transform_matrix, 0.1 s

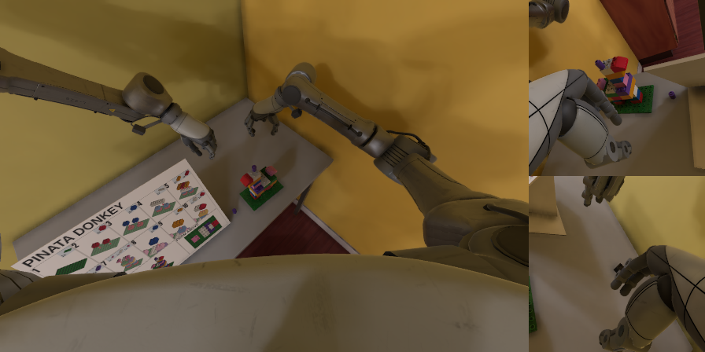R 616 -34 176, 0 0 -100, 17 99 0, 58, tips 13 14 134, 26 88 135, 7 88 135, -10 44 71. L 516 168 192, 0 0 -100, 32 95 0, 14, tips 15 -29 134, 17 -72 136, 7 -46 80, -11 -44 71. Base. Camera 124 -4 712, 49 -4 -87, -7 -100 0
right matrix: -0.986 0.166 0.000 0.616 0.166 0.986 -0.002 -0.034 -0.001 -0.002 -1.000 0.176; gripper: 0.058; thumb: 0.013 0.014 0.134; index: 0.026 0.088 0.135; middle: 0.007 0.088 0.135; ring: -0.010 0.044 0.071
left matrix: -0.946 0.325 0.002 0.516 0.325 0.946 -0.004 0.168 -0.003 -0.003 -1.000 0.192; gripper: 0.014; thumb: 0.015 -0.029 0.134; index: 0.017 -0.072 0.136; middle: 0.007 -0.046 0.080; ring: -0.011 -0.044 0.071
base: 0.000 0.000 0.000

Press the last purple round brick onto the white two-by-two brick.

right matrix: -0.956 0.293 -0.001 0.583 0.293 0.956 -0.003 0.001 0.000 -0.003 -1.000 0.196; thumb: 0.012 0.014 0.134; middle: 0.007 0.089 0.135
left matrix: -0.983 0.181 0.010 0.520 0.181 0.983 -0.005 0.210 -0.011 -0.003 -1.000 0.181; thumb: 0.015 -0.030 0.134; middle: 0.007 -0.047 0.080
